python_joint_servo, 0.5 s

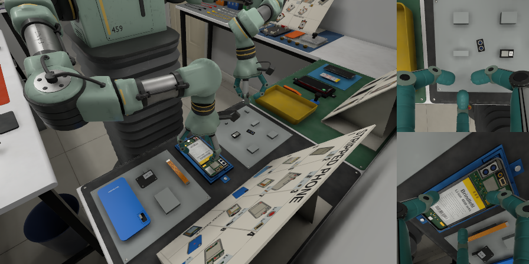R joints 76 13 -89 93 -139 107 -74, 477 1 45, 1 0 -100, 49 -87 0, 77, tips 0 -47 146, 40 23 146, -41 23 146. L joints 79 56 -92 132 -151 100 -13, 438 252 90, 31 3 -95, 48 -87 14, 26, tips 0 21 133, 18 -11 132, -18 -10 133. Torso joints 416. Base. Camera 793 -271 517, -56 45 -70, 62 78 1
right.servo_j([1.324, 0.226, -1.550, 1.617, -2.421, 1.872, -1.285])
right.gripper.move(0.077)
right.move_thumb(0.000, -0.047, 0.146)
right.move_index(0.040, 0.023, 0.146)
right.move_middle(-0.041, 0.023, 0.146)
left.servo_j([1.383, 0.986, -1.601, 2.299, -2.634, 1.749, -0.230])
left.gripper.move(0.026)
left.move_thumb(0.000, 0.021, 0.133)
left.move_index(0.018, -0.011, 0.132)
left.move_middle(-0.018, -0.010, 0.133)
torso.move(0.416)
base.move(0.000, 0.000, 0.000)

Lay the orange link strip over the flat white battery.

right.servo_j([1.290, 0.558, -1.519, 2.092, -2.690, 1.841, -1.001])
right.gripper.move(0.078)
right.move_middle(-0.041, 0.023, 0.147)
left.servo_j([1.352, 0.729, -1.577, 2.272, -2.668, 1.823, -0.065])
left.move_thumb(0.000, 0.021, 0.132)
left.move_index(0.018, -0.011, 0.133)
left.move_middle(-0.018, -0.011, 0.133)
